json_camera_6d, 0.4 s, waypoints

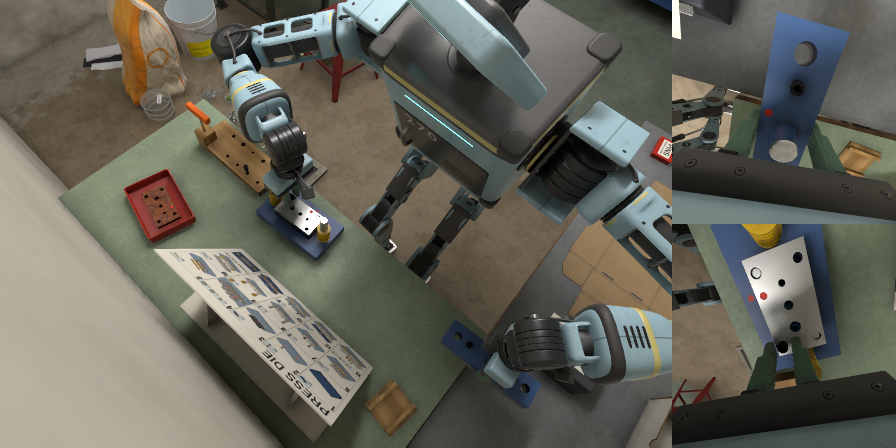R -110 -71 999, -4 44 90, -69 64 -34, 20. L 312 283 827, -5 45 89, -63 68 -38, 56. Base. Camera 938, 4 -44 -89
{"right": {"position": [-0.110, -0.071, 0.999], "rotation": [0.722, 0.634, -0.277, -0.691, 0.638, -0.340], "gripper": 0.020}, "left": {"position": [0.312, 0.283, 0.827], "rotation": [0.772, 0.584, -0.250, -0.633, 0.676, -0.376], "gripper": 0.056}, "base": [0.000, 0.000, 0.000]}

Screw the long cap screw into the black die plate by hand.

{"right": {"position": [-0.110, -0.076, 0.991], "rotation": [0.731, 0.626, -0.272, -0.681, 0.646, -0.345], "gripper": 0.020}, "left": {"position": [0.312, 0.278, 0.820], "rotation": [0.772, 0.584, -0.250, -0.633, 0.675, -0.378], "gripper": 0.046}, "base": [0.000, 0.000, 0.000]}
